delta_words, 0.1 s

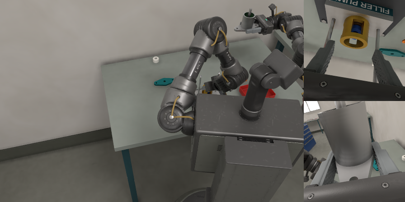R 439 816 1213, -97 0 -23, -23 0 97, 58. L 268 1054 1035, -14 77 63, -97 0 -23, 66. Base. Camera 1172, -3 74 67, 100 4 0

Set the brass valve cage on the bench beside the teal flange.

R up 2 near 1 tipaway 0 close 9 L left 1 down 10 away 5
